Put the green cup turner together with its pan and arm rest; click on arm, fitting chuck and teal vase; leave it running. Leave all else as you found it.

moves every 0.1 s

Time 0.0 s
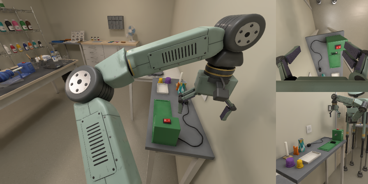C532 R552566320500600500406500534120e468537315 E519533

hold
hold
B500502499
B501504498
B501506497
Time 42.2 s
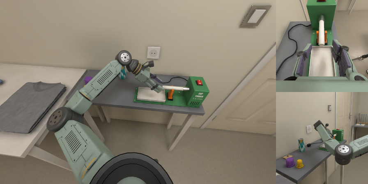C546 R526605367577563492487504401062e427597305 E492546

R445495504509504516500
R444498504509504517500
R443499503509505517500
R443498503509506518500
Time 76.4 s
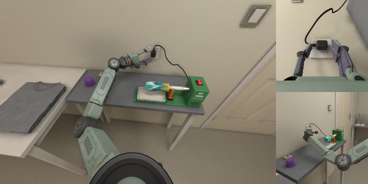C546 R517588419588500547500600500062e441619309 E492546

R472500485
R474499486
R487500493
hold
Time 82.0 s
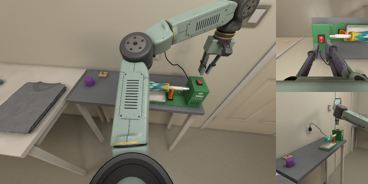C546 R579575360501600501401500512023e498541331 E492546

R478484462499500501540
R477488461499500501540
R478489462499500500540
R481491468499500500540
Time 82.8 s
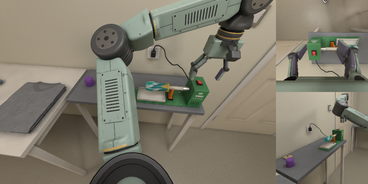C546 R567569340500600500401500512095e482535327 E492546

hold
hold
hold
hold
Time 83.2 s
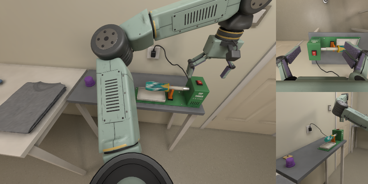C546 R567569340500600500401500512120e482535327 E492546

hold
hold
hold
hold
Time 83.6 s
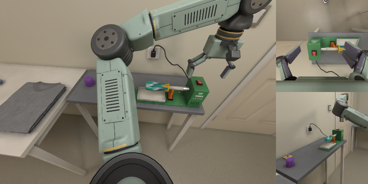C546 R567569340500600500401500512120e482535327 E492546

hold
hold
hold
hold
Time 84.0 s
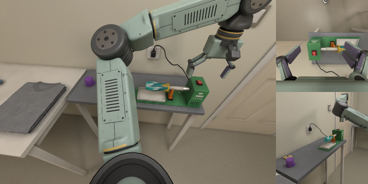C546 R567569340500600500401500512120e482535327 E492546

hold
hold
hold
hold
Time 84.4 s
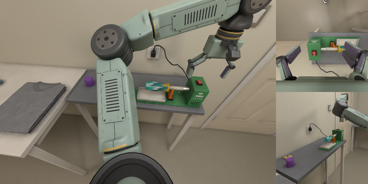C546 R567569340500600500401500512120e482535327 E492546

hold
hold
hold
hold
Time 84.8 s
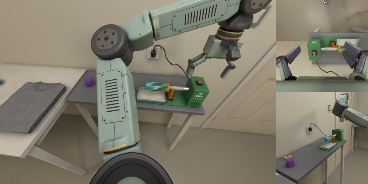C546 R567569340500600500401500512120e482535327 E492546

hold
hold
hold
hold
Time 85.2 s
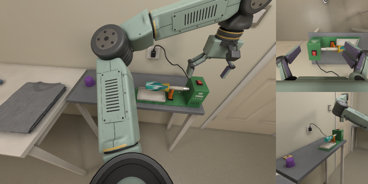C546 R567569340500600500401500512120e482535327 E492546

hold
hold
hold
hold
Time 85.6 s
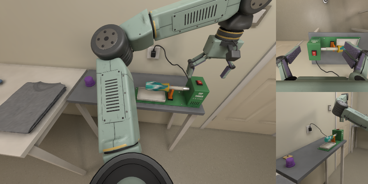C546 R567569340500600500401500512120e482535327 E492546

hold
hold
hold
hold
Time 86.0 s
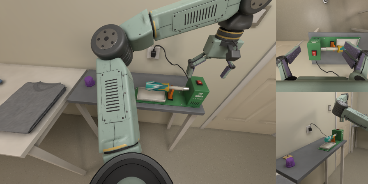C546 R567569340500600500401500512120e482535327 E492546

hold
hold
hold
hold
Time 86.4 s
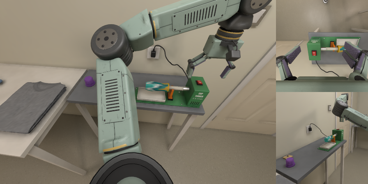C546 R567569340500600500401500512120e482535327 E492546

done
